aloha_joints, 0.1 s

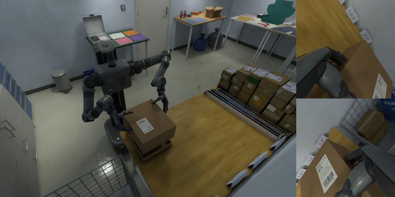R joints 26 25 -12 132 35 -89 125, 576 -85 281, 36 89 -28, 65 -45 -60, 96, tips 17 -13 122, 29 106 123, 6 107 125, -18 107 121. L joints 66 101 -69 139 55 -31 165, 568 153 278, 42 -86 -28, -62 -50 61, 96, tips 16 12 122, 29 -106 123, 6 -107 125, -18 -107 121. Torso joints 552. Base. Camera 1210 -308 1103, -64 37 -68, 50 87 0
[1.147, 1.759, -1.211, 2.426, 0.956, -0.542, 2.881, 1.00, 0.016, 0.012, 0.122, 0.029, -0.106, 0.123, 0.006, -0.107, 0.125, -0.018, -0.107, 0.121, 0.446, 0.438, -0.202, 2.299, 0.618, -1.550, 2.179, 1.00, 0.017, -0.013, 0.122, 0.029, 0.106, 0.123, 0.006, 0.107, 0.125, -0.018, 0.107, 0.121, 0.552, 0.000, 0.000, 0.000]

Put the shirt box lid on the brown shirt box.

[1.099, 1.742, -1.221, 2.417, 0.867, -0.512, 2.926, 1.00, 0.017, 0.012, 0.122, 0.029, -0.106, 0.123, 0.006, -0.102, 0.125, -0.018, -0.108, 0.121, 0.403, 0.431, -0.218, 2.298, 0.598, -1.507, 2.161, 1.00, 0.017, -0.013, 0.122, 0.029, 0.106, 0.124, 0.006, 0.102, 0.125, -0.017, 0.106, 0.121, 0.552, 0.000, 0.000, 0.000]
